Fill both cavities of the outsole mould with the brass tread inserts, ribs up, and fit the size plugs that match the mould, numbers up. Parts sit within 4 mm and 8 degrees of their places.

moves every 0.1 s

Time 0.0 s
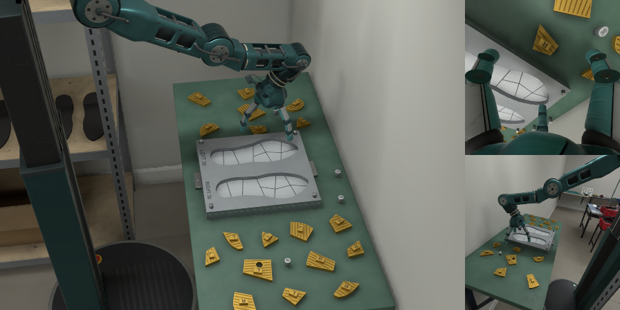C544 R529817610500600500597500524148t500416653i573542653m427542653e489734593

hold
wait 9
R501499500t500506500i495497500m505497500
R502498501t500512500i490494500m510494500
R503497504500500499500t500511500i490494500m510494500
R504496507501501498500t500508500i491495500m509495500
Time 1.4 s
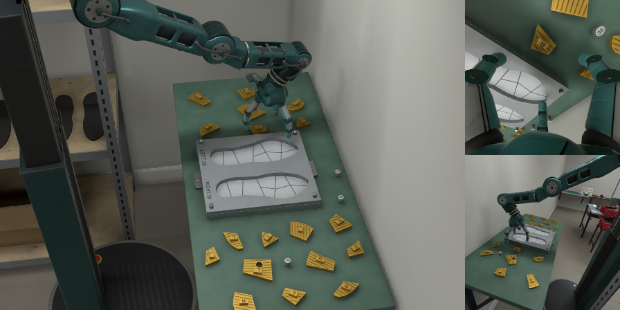C544 R530816611501600500597499524127t500428653i562536653m438536653e490733594

R504495511501502497500t500506500i491495500m509495500
R502496515501502497500t500505500i491495500m509495500
R500497519501503496500t500506500i491495500m509495500
R499498522501504496500t500507500i491495500m509495500
R497499524501504496500t500508500i490494500m510494500
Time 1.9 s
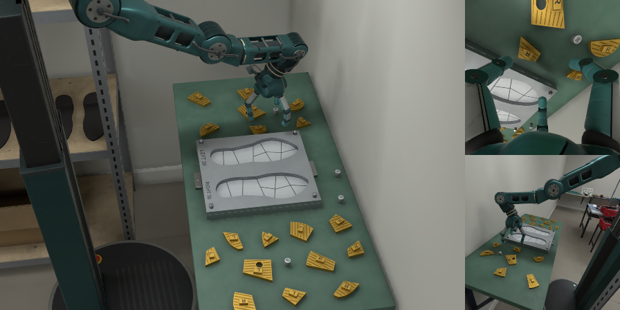C544 R531814620508600501598492518099t500438653i549528653m451528653e487735597

R496499526501505496500t500508500i490494500m510494500
R493500526502505496500t500508500i490494498m510494498
R492500525502505497500t500508500i490494492m510494492
R490500525502505498500t500508500i490494488m510494488
R489500524502505498500t500510498i490494487m510494487
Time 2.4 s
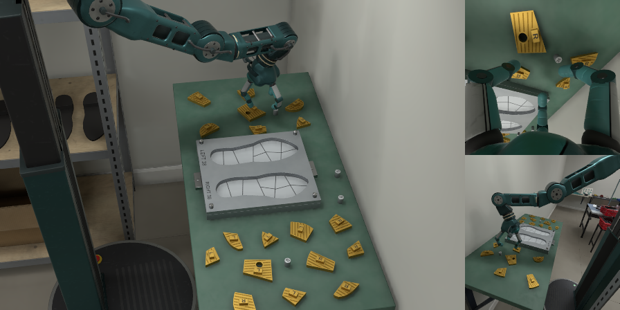C544 R527814634514599503599486508064t500451653i531518643m469518643e482737602

R487501523502505498500t500512492i491495491m509495491
R485501523502505498500t500512488i497498496m503498496
R484502521502504499500t500512487i498499499m502499499
R482503519502504500500t500510492
R481503518502505500500t500507500i491495496m508495496
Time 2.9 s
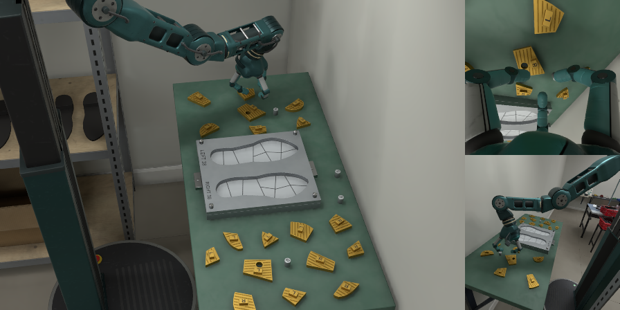C544 R519815646516599504599484499042t500471638i525514637m475514637e475742606

R480504517501505501500t500494505i498499500m502499500
R479504516501504501500t500498499
R478504514501504501500t500501495
R477505512501504502500t500504495
R476505512501504502500t500503499
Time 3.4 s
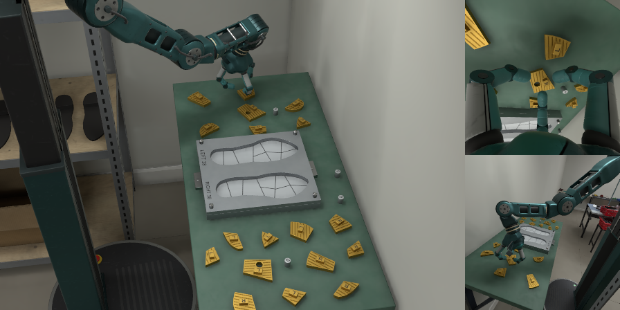C544 R508817654514599504599486491039t500471636i523513637m477513637e468747607

R476505510501504502500t500502500
R476505509501504503500
R476505508500504503500
R475506507500503503500
R475506505500503503500
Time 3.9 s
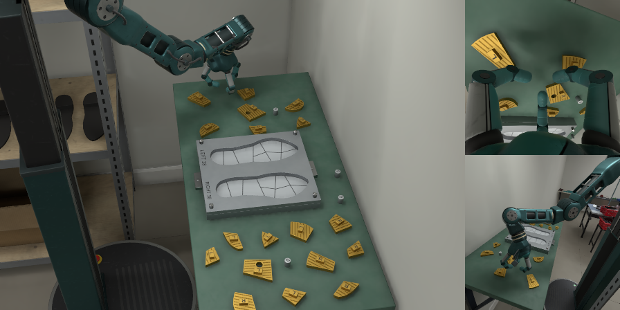C544 R495820658510599504598491484038t500472637i523513637m477513637e461752607

R475506504500504503500
R475505503500504503500
R474505502499503504500
R475506501499503504500
R477506500499502503500
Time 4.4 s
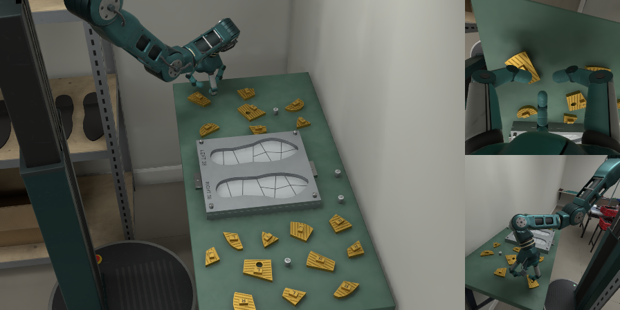C544 R481823660504600502597497478038t500472637i523513637m477513637e454757605

R481506498499502503500
R484505498499502503500
R488505496
R491504496499500501500
R495503497499500501500
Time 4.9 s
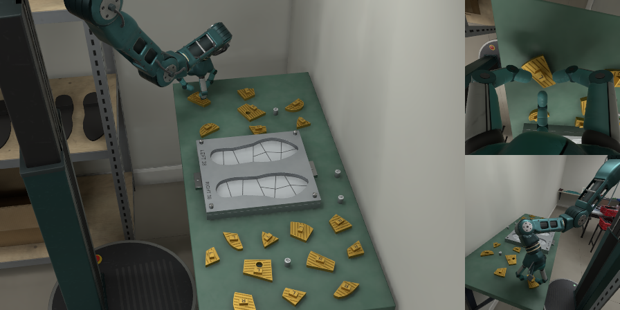C544 R474826659501600500597499476038t500472637i523513637m477513637e450759603

R497502498
hold
hold
R500500500
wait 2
R500507499t500505500i495497500m505497500
R500513499
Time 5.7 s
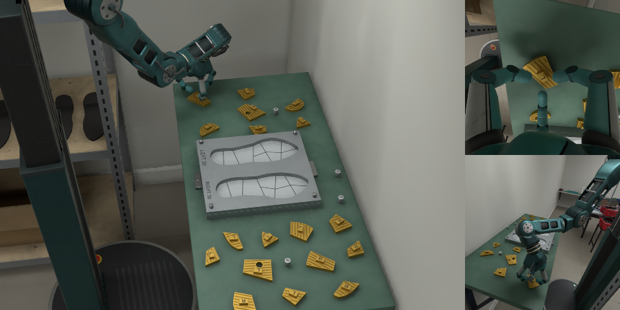C544 R473827658500600500597500476035t500474637i522513637m478513637e449760603

R500514499t500504500i495497500m505497500
R501510500t500503500i495497500m505497500
R500506500t500503500i495497500m505497500
R500503500t500504500i495497500m505497500
Rt500504500i495497500m500500499
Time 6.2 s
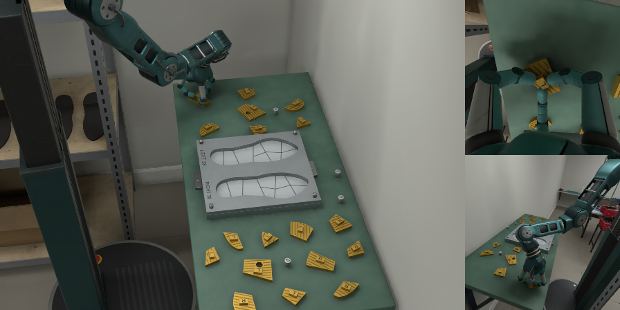C544 R473832658500600500597500476020t500480637i514508637m485509637e450759604

Rt500499499i495497499
Rt500503497i494497495m507496495
Rt500510493i487493488m516491489
Rt500515490i483490483m521488484
Rt500514491i483490485m519489485
hold
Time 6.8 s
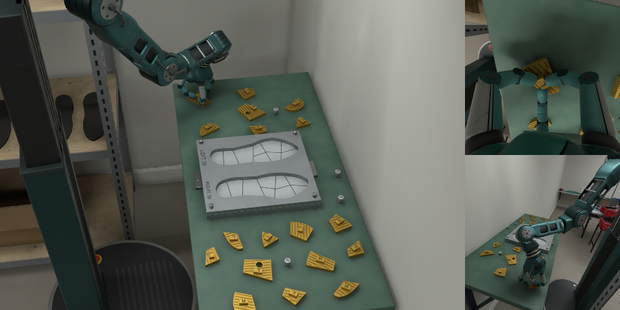C544 R473832658500600500597500476016t500481636i512507636m486508636e450759604

hold
R500490500
R500480500501500500500
R500475499506499497500
R500473495512497493500t500515490i482489483m520488484
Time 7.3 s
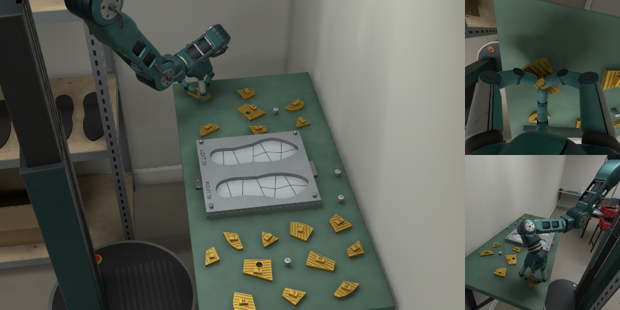C544 R474824658503600506597498477016t500481636i512507636m486508636e448761601

R502472488517491488500t500517488i479488480m522487481
R504471481520484483500t500518486i477487477m524486478
R507471474520477476500t500519485i477486475m525485476
R510473468518472469500m525485476
R512481462509469466500
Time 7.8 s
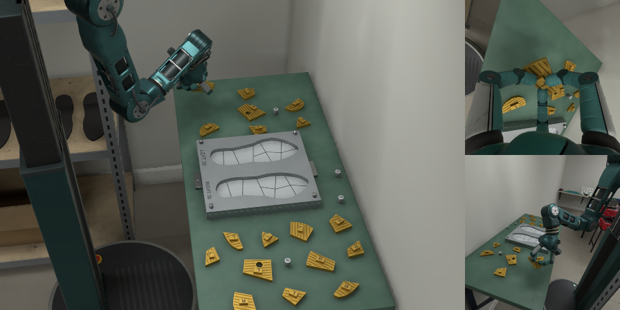C544 R478810646532584544591460509016t500481636i512507636m486508636e432770579

R514490459498468464500
R516495458487468465500
R517498457479468467500
R518499456472469471500
R518501456467470476500
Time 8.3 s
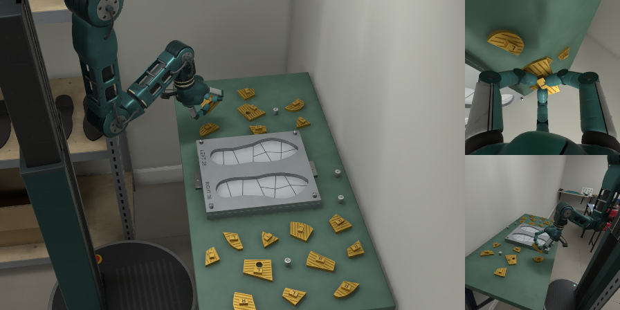C544 R486808622549576543536437569016t500481636i512507636m486508636e419772566

R518502457464470485500
R518503459463470493500
R518505463465471502500
R517507467469472509500
R517508469474472515500
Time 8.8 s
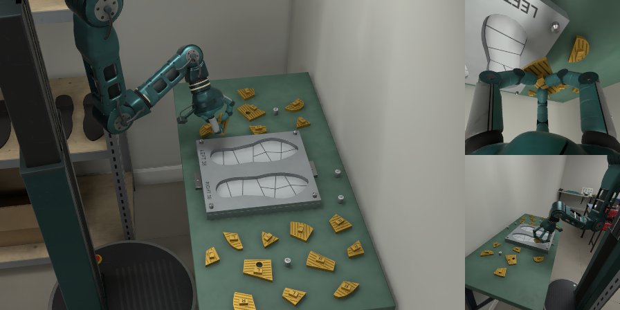C544 R493812601530594516485488598016t500481636i512507636m486508636e422772569

R517509469478471517500
R516510469483472515500m524485476
R514510471488473512500m524485476
R511508476493478509500m524484477
R509506483497483505500m524484477
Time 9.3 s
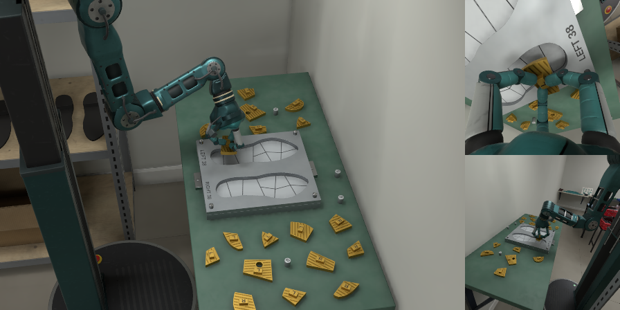C544 R498817586501600501443500582016t500481636i512507636m486508636e429771572

R506506490499489502500m524484477
R502506495499494501500m524484476
R501503498m524484476
R501501500m524484477
R500501500m524484477
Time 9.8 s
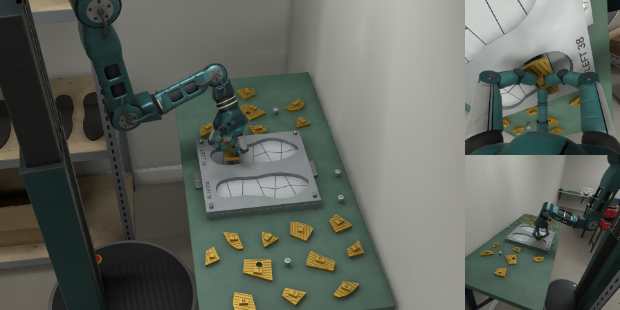C544 R499820583499600500437500577016t500481636i512507636m486508636e428771572

Rm524484477
R500500500m524484477
Rm524484477
Rm524484477
Rm524484477
Rm524484477
Rm524484477
R500500500m524484477
R500505500501500500500m524484477
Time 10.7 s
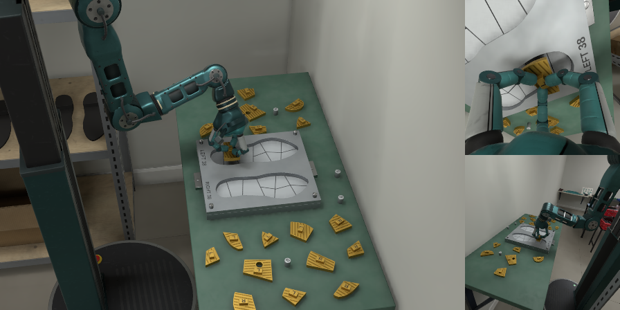C544 R500820584500600500437500577016t500481636i512507636m486508636e428771572

R500510500502499499500m524484477
R499511500m524484477
R499508500m524484477
R500505500m524484477
R500504500m524484477
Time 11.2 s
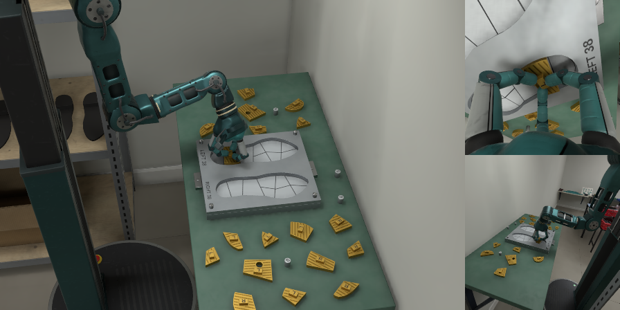C544 R500825584501600502436499577016t500481636i512507636m486508636e427771571

R499503500m524484477
R499502500500501500500m524484476
Rm524484476
Rm524484477
Rm524484477
Rm524484477
Rm524484477
Rm524484477
R500500500t500515490i481489482m519487484
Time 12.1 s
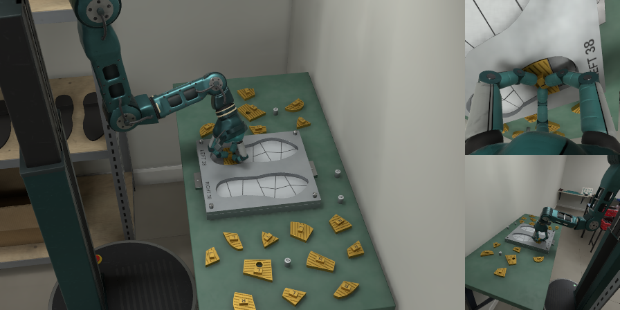C544 R499826584501600502437499577016t500481636i512507636m486508636e427771571

R500501500t500505497i493496495m507495496
Rt500499500i501500500m500500501
Rt500498500m499501500
R500501499t500498500i501501500m498501500
R500500499t500498499i502501499m498501499
R500498500t500495500i506504500m495503500
